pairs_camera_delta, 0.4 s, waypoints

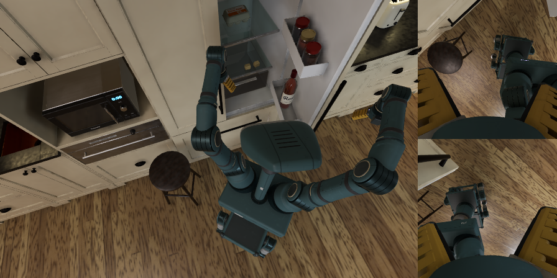R 708 -72 1005, 11 46 88, 87 38 -30, 87. L 57 -249 1076, 14 43 89, 86 39 -33, 87. Camera 2247, -11 -46 -88

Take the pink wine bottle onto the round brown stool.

R: position x=+0 y=+0 z=+0 | L: position x=+87 y=-25 z=+33 rotation rx=+16.0 ry=+22.8 rz=+0.1 grip=-1
